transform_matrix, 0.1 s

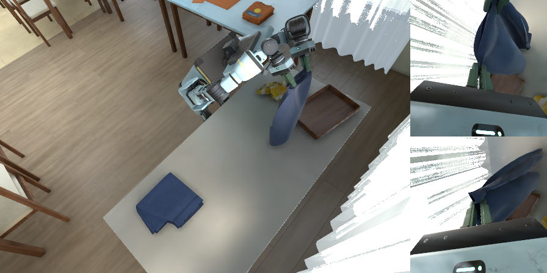R 589 -59 486, 71 1 -71, -71 -1 -71, 10. L 590 67 486, 65 -38 -66, -71 0 -71, 6. Base. Camera 943 -878 1404, -43 32 -84, 72 69 -11
right matrix: 0.010 -0.708 0.706 0.589 -1.000 -0.008 0.006 -0.059 0.001 -0.706 -0.708 0.486; gripper: 0.010
left matrix: -0.270 -0.707 0.654 0.590 -0.925 0.003 -0.379 0.067 0.266 -0.707 -0.655 0.486; gripper: 0.006
base: 0.000 0.000 0.000

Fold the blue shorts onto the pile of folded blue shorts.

right matrix: 0.009 -0.705 0.709 0.589 -1.000 -0.007 0.006 -0.059 0.001 -0.709 -0.706 0.487; gripper: 0.007
left matrix: -0.272 -0.706 0.654 0.590 -0.925 0.005 -0.379 0.067 0.264 -0.709 -0.654 0.486; gripper: 0.004
